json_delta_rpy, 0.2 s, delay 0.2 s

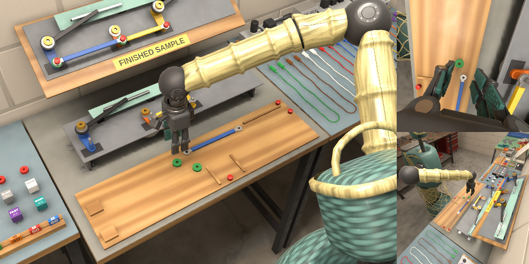R 689 -85 105, 1 -1 -100, 97 -23 2, 45. Camera -17 416 1120, 51 -42 -75, -61 -79 3

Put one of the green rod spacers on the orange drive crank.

{"arm": {"position": {"x": -0.7, "y": 0.8, "z": -13.7}}}
